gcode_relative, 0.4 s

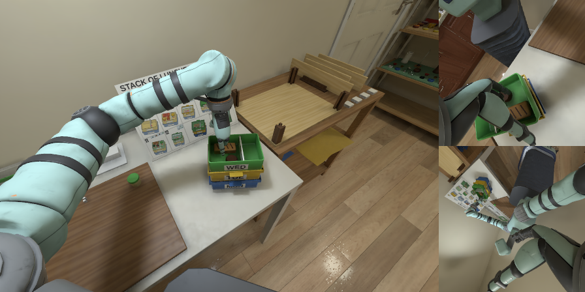R 139 -453 630, 38 83 41, -28 53 -80, 81, tips 13 -10 103, 18 89 104, 3 90 105. L 491 145 180, 34 27 -90, 70 56 44, 58, tips 13 9 104, 13 -87 104, 5 -36 63. Base. Head 16 42. Camera 135 21 571, 63 21 -75, 28 -96 -4

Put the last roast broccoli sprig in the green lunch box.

T2 G91 G1 X0.1 Y0.3 Z-21.1 A0.0 B0.1 C0.0 S57.6
